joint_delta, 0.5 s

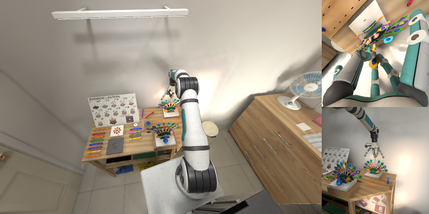R joints 16 58 60 0 59 -6, 744 -196 210, 5 -2 -100, 98 -17 5, 2, tips 0 -9 146, 102 -33 138, 6 6 149, -7 7 147, -101 -33 138. Torso joints 773. Base. Camera 19 160 938, 63 -22 -74, -32 -95 0

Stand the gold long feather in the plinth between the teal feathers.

R496536483501478504498t500504498i500500500m495496497r504496497l500500500 B500500500
